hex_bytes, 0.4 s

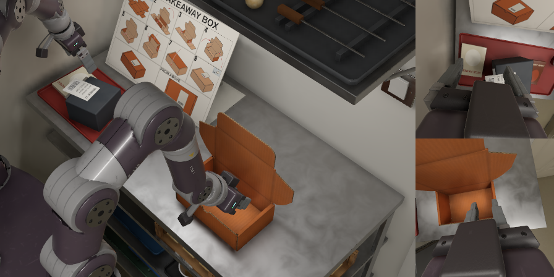R 66 1151 834, 44 79 43, 70 -1 -71, 33. L -371 1187 1353, 20 96 19, 68 1 -74, 94. Base. Camera 1311, 0 75 66, 100 0 0

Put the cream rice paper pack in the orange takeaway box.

8078047FF7FB8007FCA6B7E96758A47D8805810006800800800
